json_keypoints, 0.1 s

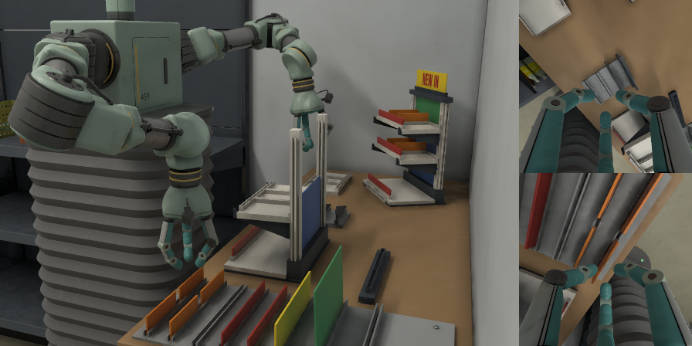R 318 -249 838, 1 0 -100, -100 0 -1, 28, tips 0 -22 146, 19 11 146, -19 11 147. L 405 318 960, 18 0 -98, 98 0 18, 36, tips 0 26 146, 23 -13 146, -22 -13 147. Base. Camera 784 -1091 1260, -34 90 -25, 93 36 0
{"right": {"points": [316.8, -248.8, 958.4, 341.9, -248.8, 838.6, 293.6, -248.9, 838.2], "thumb": [0.0, -22.3, 146.5], "index": [19.5, 11.3, 146.3], "middle": [-18.6, 11.2, 146.9]}, "left": {"points": [382.6, 317.9, 1077.4, 432.2, 317.7, 964.7, 377.3, 317.9, 954.3], "thumb": [0.0, 25.7, 146.2], "index": [22.7, -13.3, 146.4], "middle": [-22.4, -12.8, 146.6]}, "base": [0.0, 0.0, 0.000]}

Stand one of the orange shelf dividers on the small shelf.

{"right": {"points": [316.4, -248.1, 934.1, 337.4, -248.1, 814.3, 297.5, -248.2, 814.0], "thumb": [0.0, -17.4, 146.5], "index": [15.6, 9.3, 146.3], "middle": [-13.8, 8.3, 146.9]}, "left": {"points": [382.7, 317.7, 1077.4, 432.5, 317.6, 964.6, 377.2, 317.9, 954.2], "index": [23.1, -13.3, 146.5], "middle": [-22.6, -12.8, 146.6]}}
